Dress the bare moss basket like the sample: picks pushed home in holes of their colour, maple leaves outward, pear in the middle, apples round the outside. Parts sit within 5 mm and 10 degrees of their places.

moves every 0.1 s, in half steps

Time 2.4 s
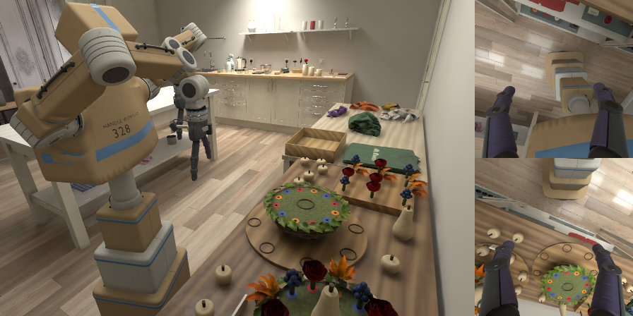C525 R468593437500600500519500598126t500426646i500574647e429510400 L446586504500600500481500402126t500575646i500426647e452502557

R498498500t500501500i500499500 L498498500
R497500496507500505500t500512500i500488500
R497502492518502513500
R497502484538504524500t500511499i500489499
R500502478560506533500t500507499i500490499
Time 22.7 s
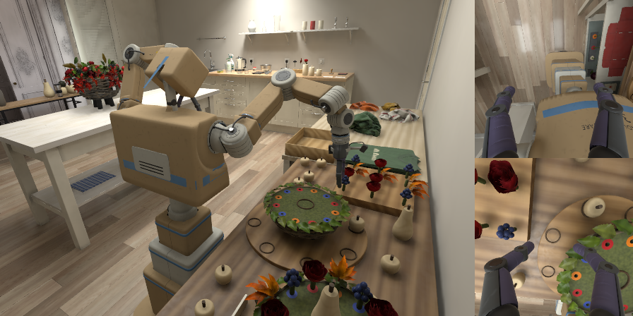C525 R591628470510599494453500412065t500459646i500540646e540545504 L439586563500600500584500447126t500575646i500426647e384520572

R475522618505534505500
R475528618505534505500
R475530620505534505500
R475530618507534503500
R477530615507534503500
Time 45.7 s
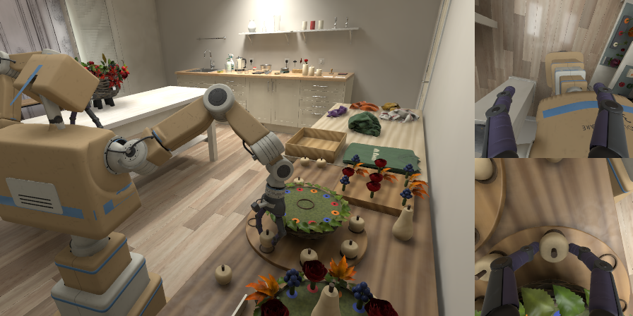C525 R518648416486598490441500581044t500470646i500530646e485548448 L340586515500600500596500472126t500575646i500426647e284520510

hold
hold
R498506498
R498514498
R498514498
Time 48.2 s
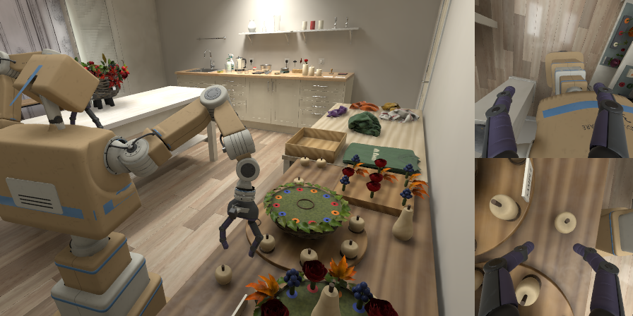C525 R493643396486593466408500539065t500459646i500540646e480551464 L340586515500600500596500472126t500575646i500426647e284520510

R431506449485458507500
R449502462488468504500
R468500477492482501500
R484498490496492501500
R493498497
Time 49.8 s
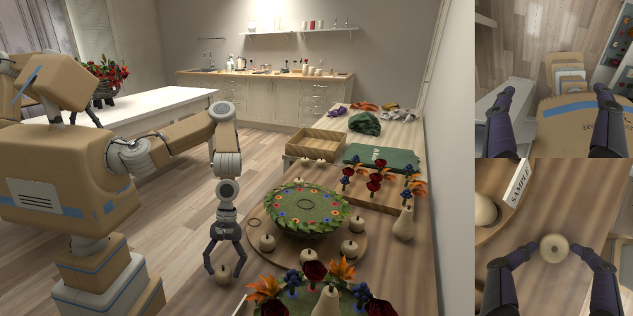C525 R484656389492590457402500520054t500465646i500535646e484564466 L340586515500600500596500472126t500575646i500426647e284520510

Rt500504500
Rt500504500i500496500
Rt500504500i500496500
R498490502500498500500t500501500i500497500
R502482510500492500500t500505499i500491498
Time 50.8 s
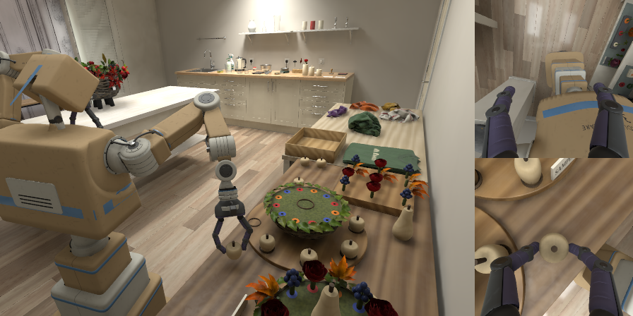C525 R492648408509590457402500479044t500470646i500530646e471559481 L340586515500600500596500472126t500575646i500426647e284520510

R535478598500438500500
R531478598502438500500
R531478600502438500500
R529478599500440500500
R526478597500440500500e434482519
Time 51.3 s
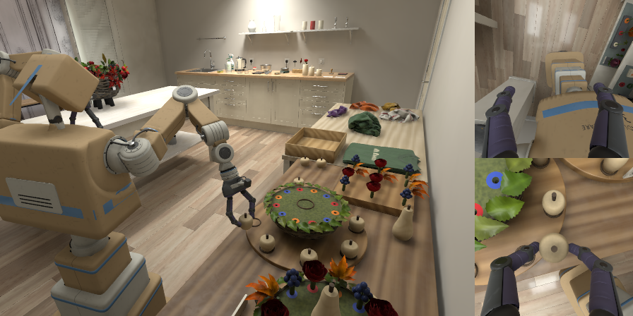C525 R501643436531590468430499429044t500470646i500530646e450555494 L340586515500600500596500472126t500575646i500426647e284520510

R524486585502448500500e455484510
R524498569502458500500
R523514543502472500500
R521526519502486500500
R514524502
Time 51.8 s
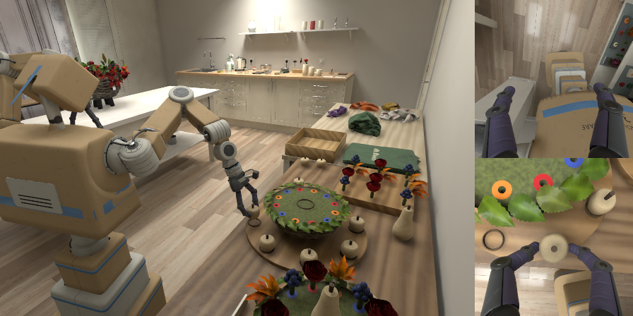C525 R508646449538590479452500412044t500470646i500530646e445556496 L340586515500600500596500472126t500575646i500426647e284520509

R508514497
R502504498
R498498498
hold
hold
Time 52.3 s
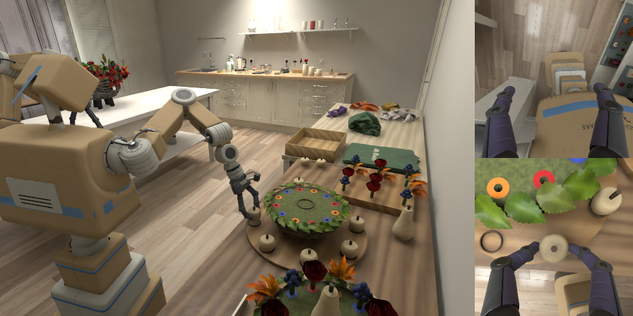C525 R509648449538590479452500412044t500470646i500530646e447558496 L340586515500600500596500472126t500575646i500426647e284520509

R498506498
R497514496
R497516496
R498512498t500509498i500487497
Rt500503499i500496499
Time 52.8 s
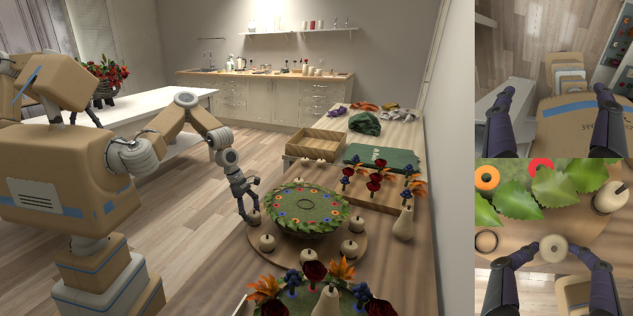C525 R509652449538590479451500413044t500470646i500530646e448561497 L340586515500600500596500472126t500575646i500426647e284520509

R498500498t500499500i500501500
Rt500497500i500503500
Rt500495500i500505500
Rt500491500i500509500
Rt500493500i500507500
hold
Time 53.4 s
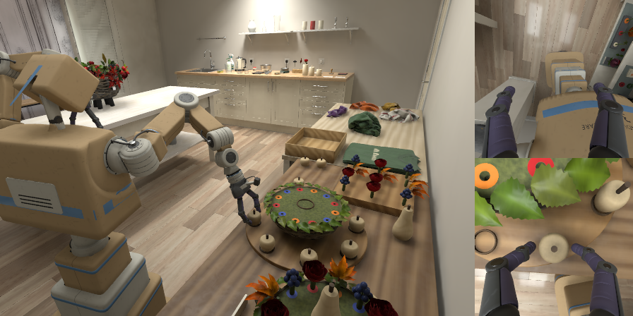C525 R509652449538590479451500413061t500461646i500538646e448561497 L340586515500600500596500472126t500575646i500426647e284520509

hold
hold
R498484498
R498470498t500499500i500501500
R498448498
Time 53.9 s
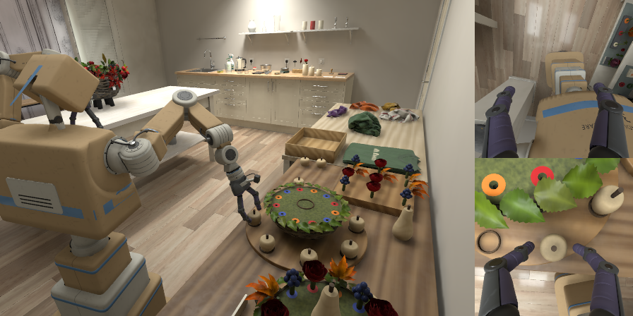C525 R509648449538590479452500412064t500459646i500540646e448559496 L340586515500600500596500472126t500575646i500426647e284520509

R500428502500498500500
R508416513500496498500e467442483
R521416527497492496500e465450484
R543432552497484496500
R563452577497478494500
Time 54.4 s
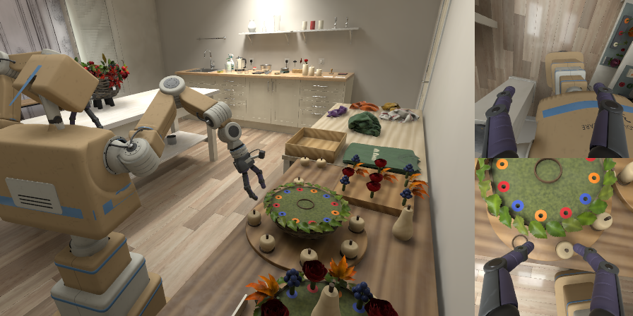C525 R516629457542589482460500409065t500459646i500540646e440546493 L340586515500600500596500472126t500575646i500426647e285520509

R576472591497474492500
R581484598496470490500
R579494596498470490500
R581502598500470488500e538526500
R581516598500470488500
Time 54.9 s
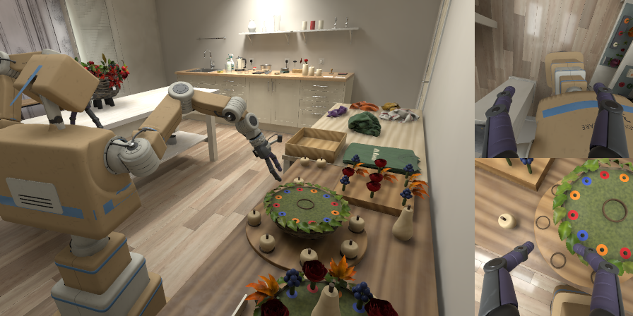C525 R538627484553585491485499401065t500459646i500540646e446552494 L340586515500600500596500472126t500575646i500426647e284520509

R579530594502470489500
R574544589502472489500
R573552587502472489500
R568552582502474489500
R559546571503478491500
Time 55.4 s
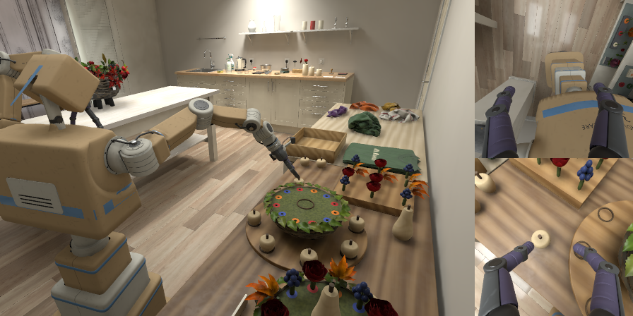C525 R558640508559580504509499400065t500459646i500540646e462567492 L340586515500600500596500472126t500575646i500426647e284520509

R543534550503484493500
R527520530503488495500
R512508514
hold
hold
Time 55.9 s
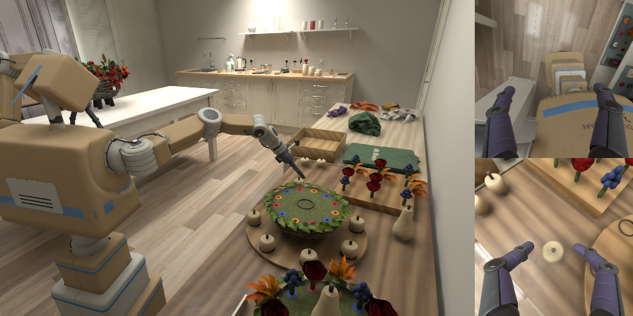C525 R564644514561579509515500401065t500459646i500540646e469575488 L340586515500600500596500472126t500575646i500426647e284520509

hold
R495512497
R496530499
R496544499
R495546497t500505500i500495500
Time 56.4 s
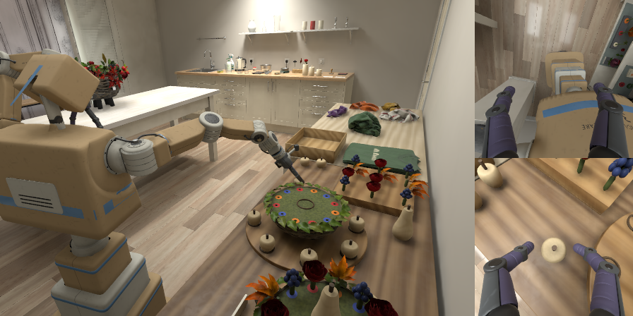C525 R563651514561579509515500401065t500459646i500540646e470579488 L340586515500600500596500472126t500575646i500426647e284520509

R495536497
R496520499t500505500
R496506499t500505500i500495500
Rt500505500i500495500
Rt500504500
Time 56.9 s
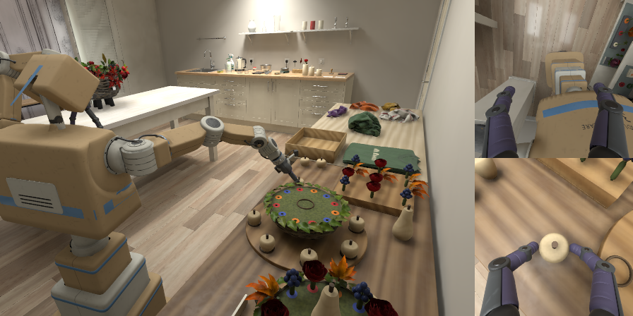C525 R563656514561579509515500401048t500468646i500532646e470583488 L340586515500600500596500472126t500575646i500426647e284520509

Rt500504500i500496500
Rt500504500i500499500
Ri500495499
Rt500506499i500488498
R495494497t500510498i500482496
Rt500510497
R496494499t500512497i500483496
hold
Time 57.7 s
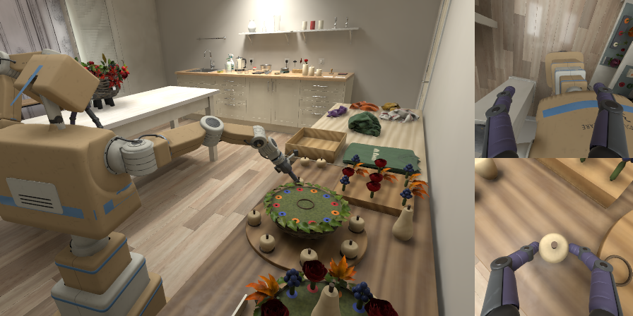C525 R563656514561579509516500401044t500470646i500530646e470583488 L340586515500600500596500472126t500575646i500426647e284520509

hold
R493488495500504500500
R486478490500508500500
R470470477500522500500
R449466464500536500500
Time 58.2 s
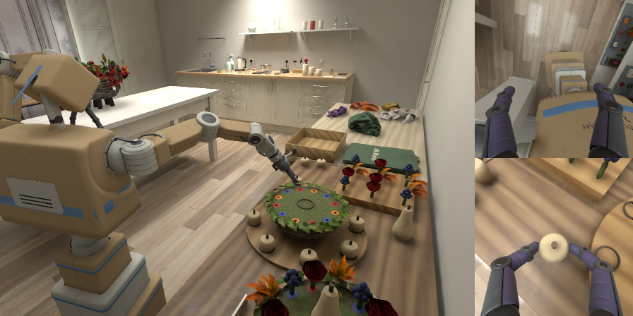C525 R559652511561579503504500400044t500470646i500530646e466579491 L340586515500600500596500472126t500575646i500426647e284520509

R433468448500550500500e437460537
R423470440500560500500e438460531
R418472435498566500500e443462524
R420474434498566500500
R420474434498566500500
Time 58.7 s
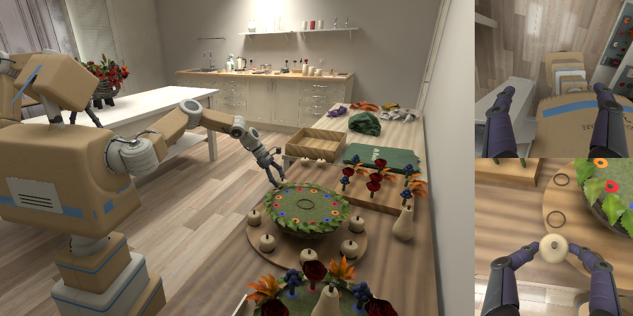C525 R539645494554579471452501412044t500470646i500530646e450568498 L340586515500600500596500472126t500575646i500426647e284520510

R422474436498564500500
R429482439498558500500
R444494442498550502500
R468512457500532502500
R491524469500518500500
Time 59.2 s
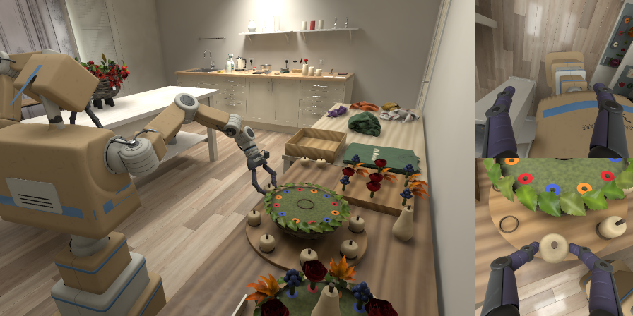C525 R526645480538579452421501439044t500470646i500530646e446563498 L340586515500600500596500472126t500575646i500426647e284520510

R501524480498508500500
R502514489
R499506494
hold
hold
hold
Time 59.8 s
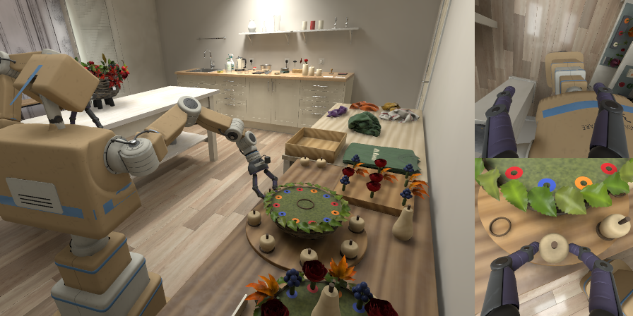C525 R527648478536579450419500441044t500470646i500530646e449566498 L340586515500600500596500472126t500575646i500426647e284520510

hold
hold
hold
R498498498
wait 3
R498504498
R497512496
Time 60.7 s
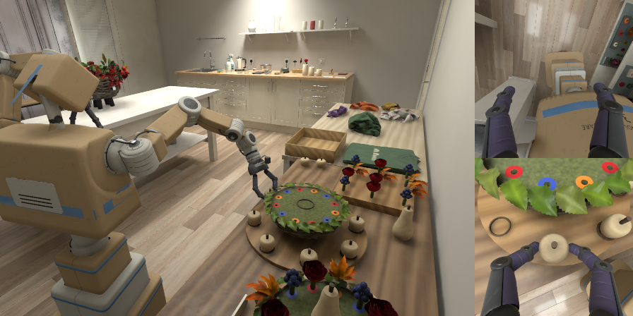C525 R527649478536579450419500441044t500470646i500530646e449566498 L340586515500600500596500472126t500575646i500426647e284520510

R499514496
R500510498t500509498i500487497
R498506498t500503499i500496499
Rt500499500i500501500
Rt500497500i500503500
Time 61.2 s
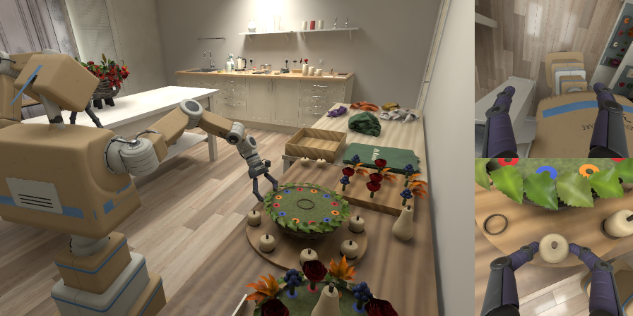C525 R527652478536579450419500441047t500468646i500532646e450568498 L340586515500600500596500472126t500575646i500426647e284520510

Rt500495500i500505500
Rt500491500i500509500
Rt500493500i500507500
Rt500496500i500504500
R498494498
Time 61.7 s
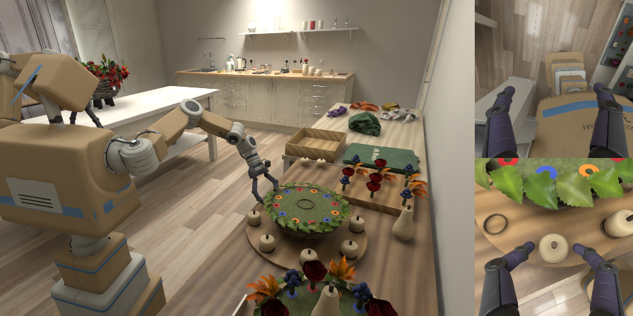C525 R527652478536579450419500441063t500460646i500539646e450568498 L340586515500600500596500472126t500575646i500426647e284520510

R498486498
R496474499t500499500i500501500
R494456503502498500500
R493446507504496501500
R485452519507488507500
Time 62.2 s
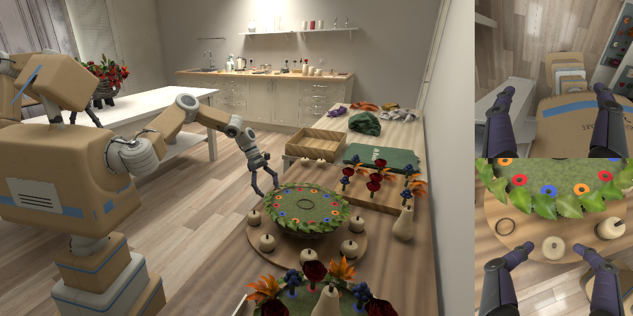C525 R526643480537580453421500439065t500459646i500540646e447563498 L340586515500600500596500472126t500575646i500426647e284520510

R479462530510482509500
R477478530510484509500
R482490523507488507500
R490496512
R496498503502498502500
